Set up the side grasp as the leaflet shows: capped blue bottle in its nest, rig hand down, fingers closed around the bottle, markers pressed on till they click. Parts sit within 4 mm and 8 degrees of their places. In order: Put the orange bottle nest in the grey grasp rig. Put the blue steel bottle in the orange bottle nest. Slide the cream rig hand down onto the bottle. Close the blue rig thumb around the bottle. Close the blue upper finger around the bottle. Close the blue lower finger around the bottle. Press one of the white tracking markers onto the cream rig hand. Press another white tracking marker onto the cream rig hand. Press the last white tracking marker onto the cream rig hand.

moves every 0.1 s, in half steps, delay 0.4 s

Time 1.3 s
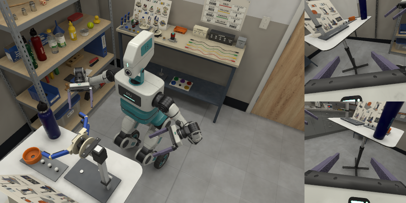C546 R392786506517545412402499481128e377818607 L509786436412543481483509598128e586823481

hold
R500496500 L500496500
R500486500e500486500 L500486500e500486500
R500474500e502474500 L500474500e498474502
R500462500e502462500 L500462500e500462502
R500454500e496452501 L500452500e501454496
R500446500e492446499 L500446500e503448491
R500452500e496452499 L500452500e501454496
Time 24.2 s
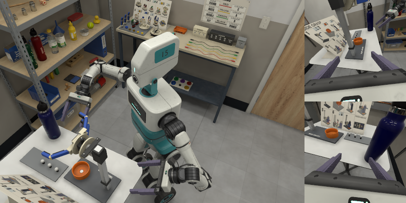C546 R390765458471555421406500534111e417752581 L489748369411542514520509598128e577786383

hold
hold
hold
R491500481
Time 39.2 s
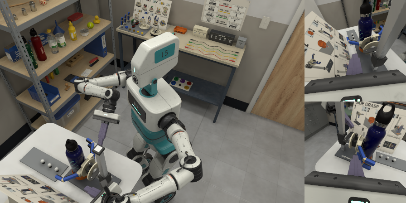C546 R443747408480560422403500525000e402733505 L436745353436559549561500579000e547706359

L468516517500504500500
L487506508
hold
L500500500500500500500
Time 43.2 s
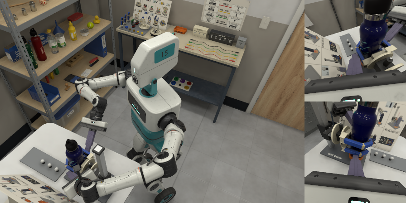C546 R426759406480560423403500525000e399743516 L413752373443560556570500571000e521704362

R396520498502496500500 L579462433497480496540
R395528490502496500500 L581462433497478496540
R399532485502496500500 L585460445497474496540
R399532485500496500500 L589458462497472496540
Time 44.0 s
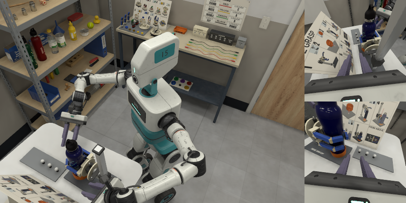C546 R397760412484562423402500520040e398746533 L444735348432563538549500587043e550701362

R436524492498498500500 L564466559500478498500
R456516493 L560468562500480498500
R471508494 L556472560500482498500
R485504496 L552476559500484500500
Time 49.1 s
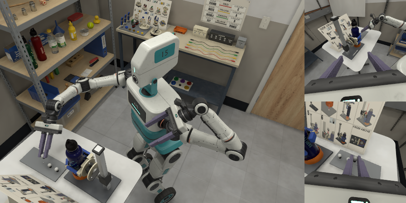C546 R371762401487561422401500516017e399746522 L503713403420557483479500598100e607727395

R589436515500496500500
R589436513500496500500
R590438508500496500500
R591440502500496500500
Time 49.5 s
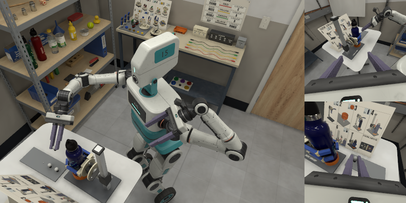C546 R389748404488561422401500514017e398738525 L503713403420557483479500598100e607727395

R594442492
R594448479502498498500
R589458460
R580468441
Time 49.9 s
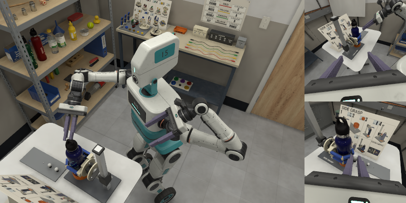C546 R409734407490561422401500512017e398730523 L503713403420557483479500598100e607727396

R565488421
R547506408498502500500
R529524400498504500500
R517536400496506501500
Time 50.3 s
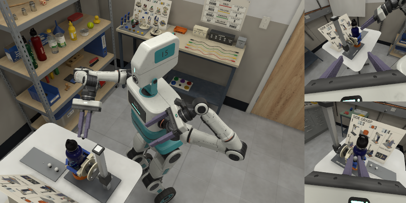C546 R429722403492562422401500511017e402719512 L503713403420557483479500598100e607727396

R507542404496506501500
R503542415498504500500
R500536437498502500500
R498528460
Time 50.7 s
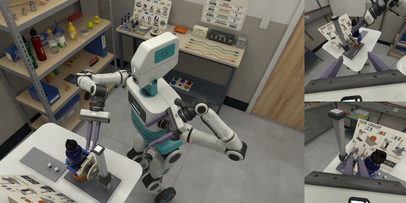C546 R440723384490563423401500512017e412714494 L503713403420557483479500598100e607727396

R497514482498502500500
hold
R498500500
hold
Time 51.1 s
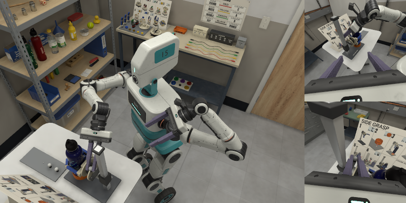C546 R442732366488562423401500516017e420717482 L504713403420557483479500598100e607727396

hold
hold
R500512500
R500522500
R500522500
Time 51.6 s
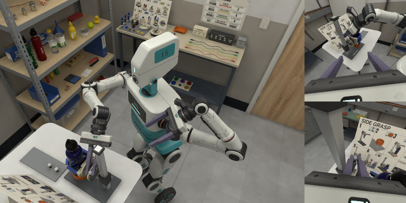C546 R442734364487562422401500516017e421718480 L503713403420557483479500598100e607727396

R500518500
R500512500
R500510500
R500510500
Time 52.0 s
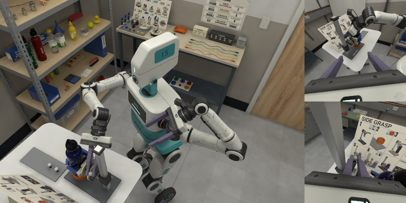C546 R442737364487562422401500517017e420719480 L503713403420557483479500598100e607727396

R500508500
R500504500
hold
hold
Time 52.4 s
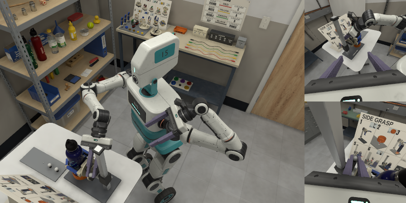C546 R442739364487561422401500517017e419721481 L503713403420557483479500598100e607727396

R500506500
R500510500
R500512500
R500516500
R500520500
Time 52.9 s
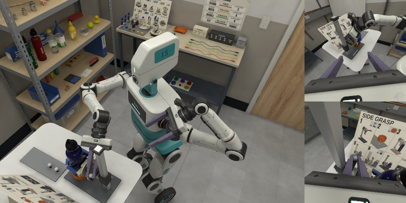C546 R442740364487562422401500517017e419721481 L503713403420557483479500598100e607727396

R500524500
R500518500
R500510500
R500502500
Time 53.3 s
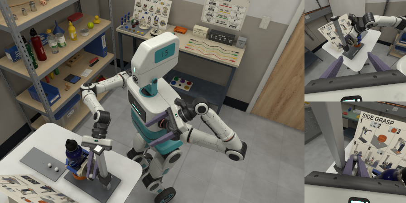C546 R442741364487560421401500516017e419722481 L504712403420557483479500598100e607727396

R500498500
R500496500
hold
hold
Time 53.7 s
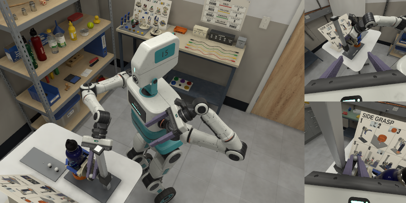C546 R442741364487561422401500516017e419722481 L504713403420557483479500598100e607727396

R500498500
R500498500500500500511
hold
hold
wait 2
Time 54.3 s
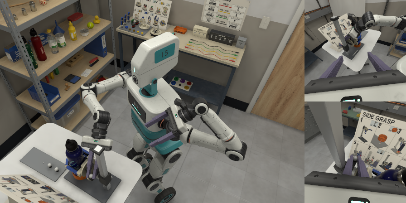C546 R442741364487562422401500516017e419722481 L503713403420557483479500598100e607727396

hold
R500500502
R502490514
R505478532
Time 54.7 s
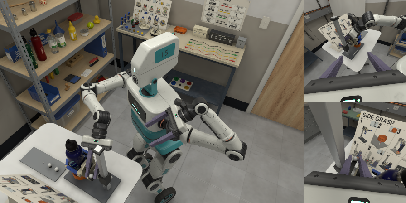C546 R442741364487562422401499516028e419721481 L503712403420557483479500598100e607727396

R508466549
R508458566500500500512
R507460582502498500500
R502472595506496497500
R493484600506496499500
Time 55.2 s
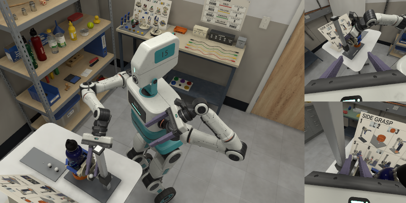C546 R442738367487562422401500516028e418720483 L503713403420557483479500598100e607727396

R479496598508496499500
R459510589508496499500
R439522576508498499500
R425532562508498499500
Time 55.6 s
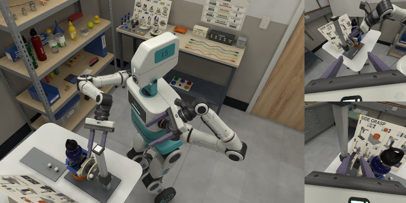C546 R443730384488562423401500515040e411717493 L504713403420557483479500598100e607727395

R417538549508500499500
R413542538
R411544526506502499500
R411548512
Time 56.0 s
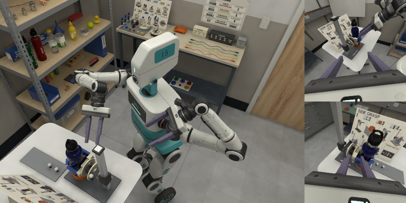C546 R435732403490566425401500513040e403720509 L503713403420557483479500598100e607727395

R411552500504502499500
R413558489
R418560482
R419562476500504500500
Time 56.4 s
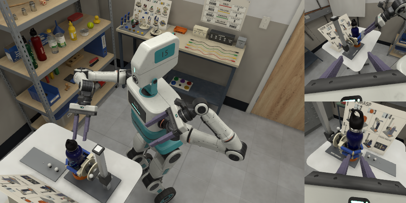C546 R416740412490569428401500513040e398729523 L503712403420557483479500598100e607727395

R423560473
R429558472500504502500
R437554473
R454540479
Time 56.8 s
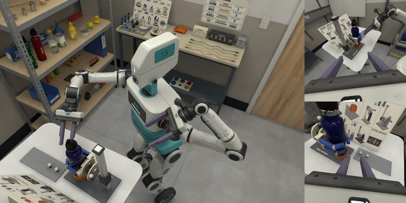C546 R397753410491570429401500514040e398737526 L503713403420557483479500598100e607727396

R470526486500502500500
R485512494
hold
hold
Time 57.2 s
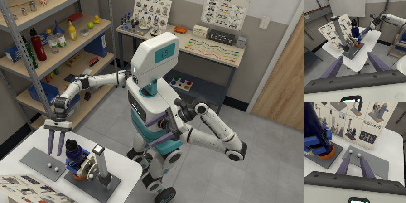C546 R382765404489571430401500516040e398743522 L503713403420557483479500598100e607727396

hold
R498512486
R496524474
R495530470
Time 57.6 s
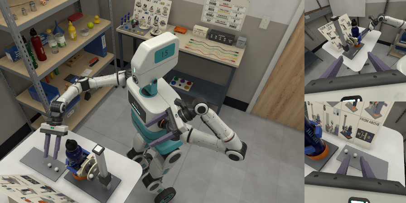C546 R378769402488571430401500516040e399744520 L503713403420557483479500598100e607727396

R494528475
R497522478
R498516484
hold
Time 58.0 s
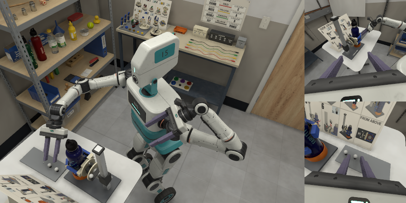C546 R377772399489571430401500517040e399745517 L503713403420557483479500598100e607727396

hold
hold
R500500500500500500460
hold
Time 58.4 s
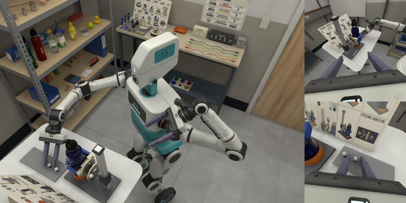C546 R377777394488571430401500516040e400747513 L503713403420557483479500598100e607727396

hold
hold
hold
hold
R500492500
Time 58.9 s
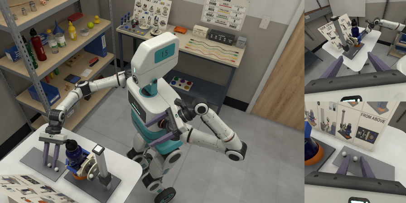C546 R376777394488571430401500517040e400747513 L503713403420557483479500598100e607727396

R500478500
R500468500
R500464500
R500472500
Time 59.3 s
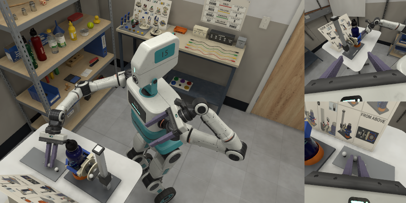C546 R377777395488571430401500517017e401747513 L503713403420557483479500598100e607727396

hold
hold
hold
R509484503
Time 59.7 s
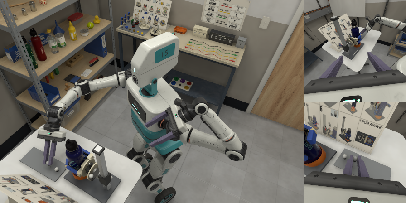C546 R376770395488571430401500517017e400744512 L503713403420557483479500598100e607727396

R517464507
R535446517
R550438523500498500500
R561432529
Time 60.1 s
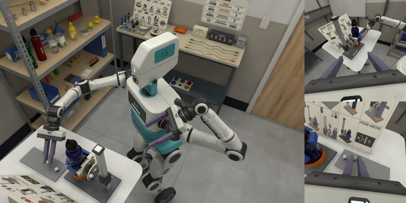C546 R377769395488571430401500517017e400743512 L503713403420557483479500598100e607727396

R567432530
R569432530502498500500
R573432527
R575434525e503452508
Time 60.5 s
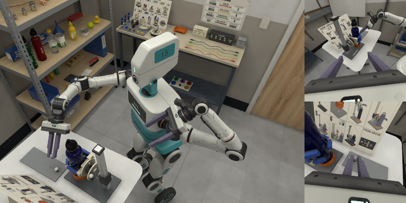C546 R385757399488570430401500516017e399738515 L503713403420557483479500598100e607727396

R576436521500498498500e506452499
R579438514500496498500
R583442503
R586448491502498500500
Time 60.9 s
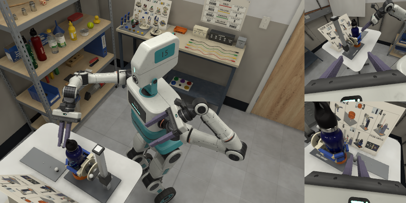C546 R401742405489571430401499515017e399731518 L503713403420557483479500598100e607727395

R586452479
R583462459
R574472440
R559486422
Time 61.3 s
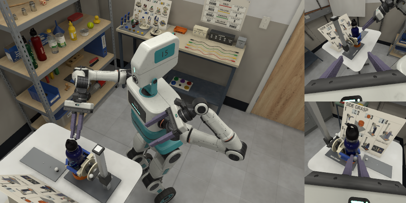C546 R418729407490570430401500514017e401721516 L503713403420557483479500598100e607727396

R543498412498502500500
R517514414498504500500
R494524422496504501500
R485530444
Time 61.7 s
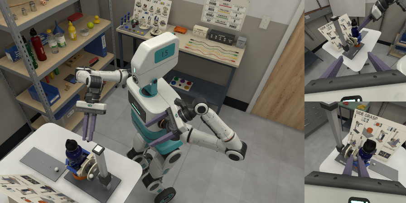C546 R435721397490571431401500514017e408711503 L503713403420557483479500598100e607727396

R489526467
R494514487
hold
hold
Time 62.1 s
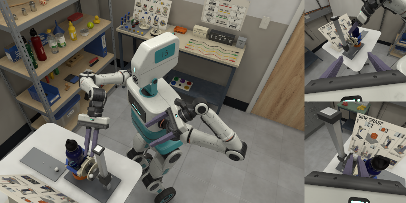C546 R439725380489571431401500516017e417709489 L504713403420557483479500598100e607727396

hold
R498512502
R499522504
R498522502
R500518502
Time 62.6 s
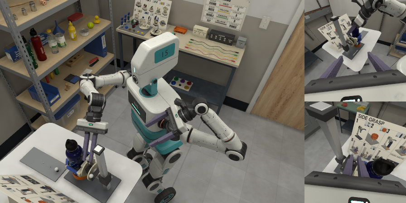C546 R438727377489570430401500516017e418711487 L503713403420557483479500598100e607727396

R502514502
R500510500
R498508500
R500506500
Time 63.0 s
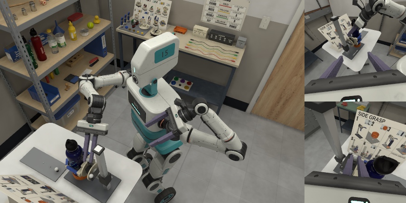C546 R437731377489570430401500516017e416713488 L503713403420557483479500598100e607727396

R500504500
hold
hold
hold
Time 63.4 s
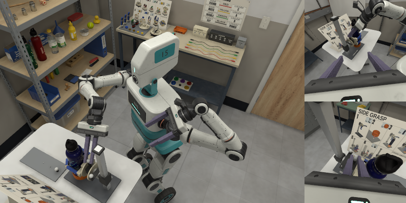C546 R437733378489570430401500516017e416714488 L503713403420557483479500598100e607727396

R500506500
R500512500
R500514500
R500518500
R500522500
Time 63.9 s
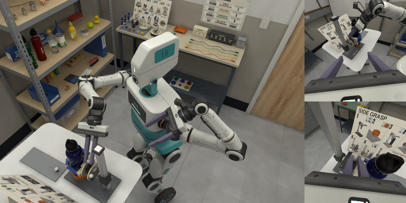C546 R437734378489570430401500516017e415715488 L503713403420557483479500598100e607727396

R500524500
R500518500
R500510500
R500502500
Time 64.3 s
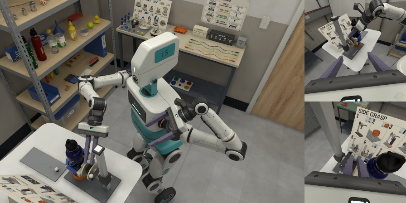C546 R437735378488569429401500516017e415715489 L504712403420557483479500598100e607727396

R500498500
R500496500
hold
hold
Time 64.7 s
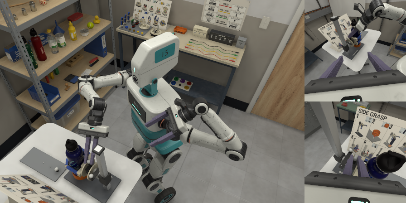C546 R437735378488569429401500516017e415715488 L504713403420557483479500598100e607727396

hold
R500498500500502500511
hold
hold
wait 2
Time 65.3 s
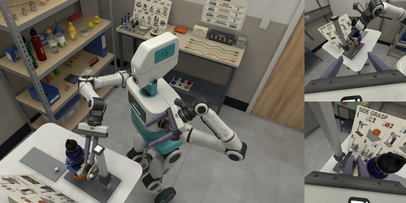C546 R437735378488571430401500516017e415715488 L503713403420557483479500598100e607727396

hold
R500500502
R502488514
R505472530
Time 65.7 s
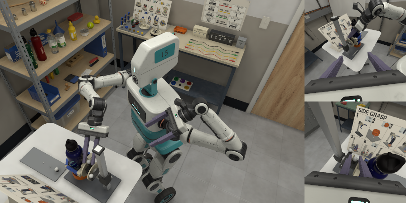C546 R437734377488571430401499517028e416714488 L503712403420557483479500598100e607727396

R508456549
R508450566
R499466585498502500500
R484490594496504501512
R457514586496506499500
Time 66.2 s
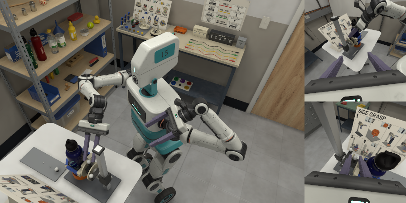C546 R438732381488571430401500517028e415713490 L503713403420557483479500598100e607727395

R432532569498506500500
R417546551498506500500
R413554538498506500500
R413560526498508500500
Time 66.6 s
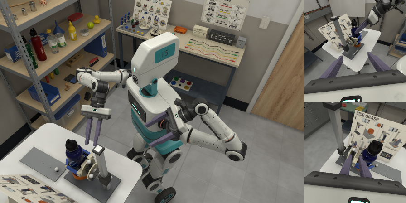C546 R437724398486569429402499518028e409711502 L504713403420557483479500598100e607727395

R413564515498508500500
R419572498498508500500
R427576483496508501500
R437580469496508503500
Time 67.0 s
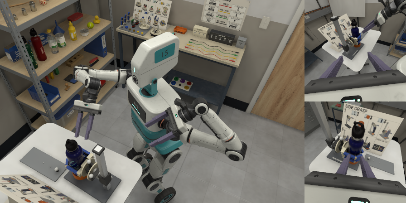C546 R421733410483567427403500523040e400721518 L503712403420557483480500598100e607727395

R443580458496506503500
R452576453494504503500
R461568455494506503500
R472552464
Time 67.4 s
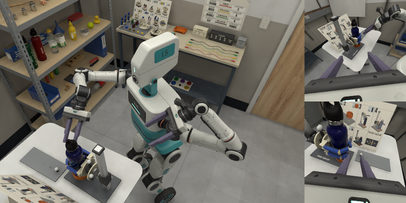C546 R403748410479565427404500528040e398732526 L503713403420557483479500598100e607727396

R482534474498502500500
R492516487
hold
hold
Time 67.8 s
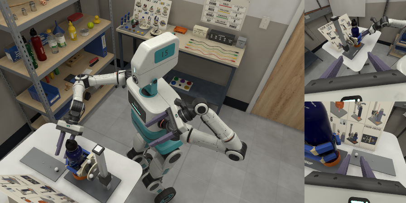C546 R392765400475562426405500532040e398742522 L503713403420557483479500598100e607727396

hold
R494510487
R488520476
R489526469
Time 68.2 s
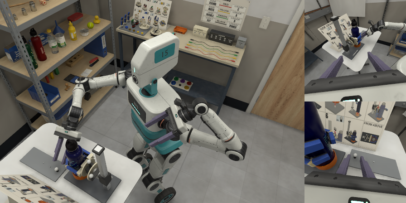C546 R390770397474562426406500533040e399745520 L503713403420557483479500598100e607727396

R490524471
R492520477
R494514485
R497506492
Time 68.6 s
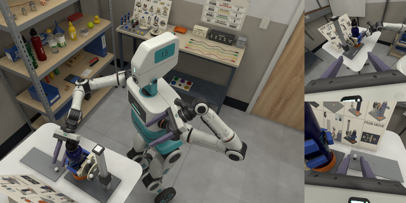C546 R388772393474562426406500533040e399746518 L503713403420557483479500598100e607727396

hold
hold
R500500500498500500460
R500500500
